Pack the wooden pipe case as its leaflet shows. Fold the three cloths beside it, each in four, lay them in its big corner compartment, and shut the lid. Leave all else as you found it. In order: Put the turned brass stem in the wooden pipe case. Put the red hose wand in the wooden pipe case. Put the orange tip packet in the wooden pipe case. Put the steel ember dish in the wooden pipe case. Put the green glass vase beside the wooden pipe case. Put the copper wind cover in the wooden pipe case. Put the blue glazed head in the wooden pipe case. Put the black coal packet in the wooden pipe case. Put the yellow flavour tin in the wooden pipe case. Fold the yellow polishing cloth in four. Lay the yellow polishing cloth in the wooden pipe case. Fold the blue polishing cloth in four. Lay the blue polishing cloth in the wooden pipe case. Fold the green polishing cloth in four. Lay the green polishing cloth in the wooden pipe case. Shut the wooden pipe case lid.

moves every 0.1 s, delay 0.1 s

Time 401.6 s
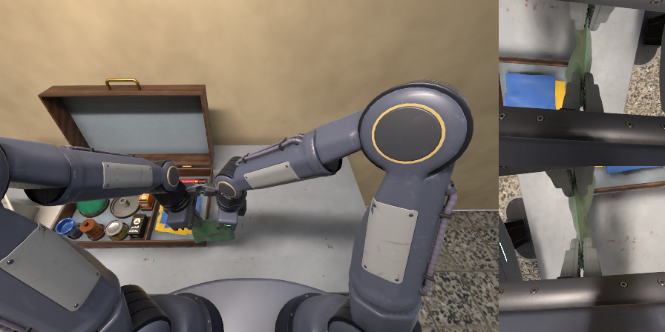C552 R478654315480598499499501600004e542542294 L461653314521598500502499400004e433533270 E500552

hold
hold
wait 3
B497506500
B492518500
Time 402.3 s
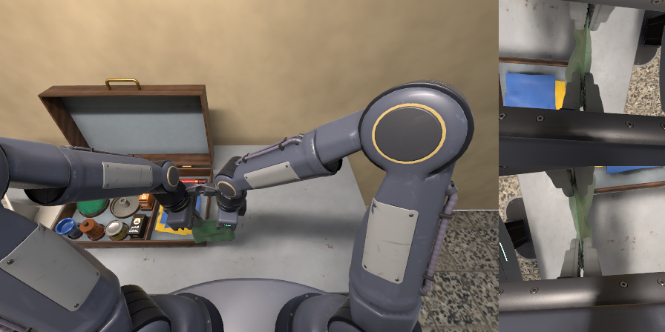C552 R478654315480598499499501600004e542542294 L461653314521598500502499400004e432533270 E500552

B486533500
B482545500
L497500498 B478552501
B478553501
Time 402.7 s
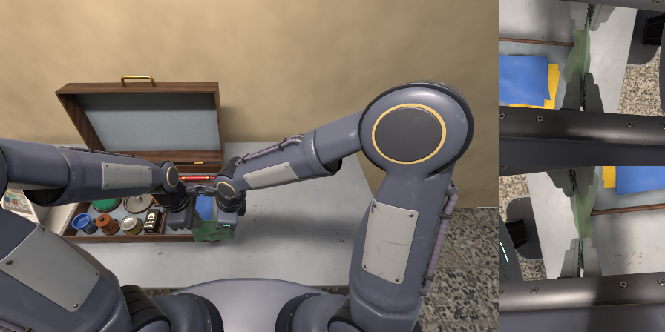C552 R477653314479598499499501600004e545542295 L460653314520598500502500400004e435533271 E500552

B479548500
B483539500
B488527500
B495512501
